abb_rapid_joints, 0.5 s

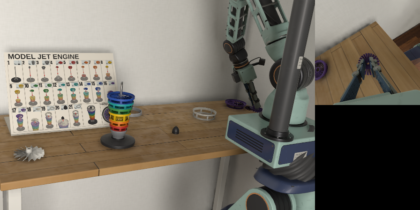R joints -21 32 -39 123 -19 34 110, 382 -217 872, -13 -48 -87, -96 29 -2, 16. Torso joints 313. Base. Camera -768 911 1300, 83 -47 -30, -46 -88 10
MoveAbsJ [-21.4,31.9,-39.2,123.0,-19.1,33.9,110.0], vmax, fine, tool0;
g_MoveTo 16.2;
Set_torso [313.3];
Set_base [0.0,0.0,0.0];

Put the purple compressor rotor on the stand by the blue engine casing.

MoveAbsJ [-46.3,18.4,-40.1,130.8,-28.0,41.3,118.1], vmax, fine, tool0;
g_MoveTo 0.3;
Set_base [-0.1,0.2,0.0];
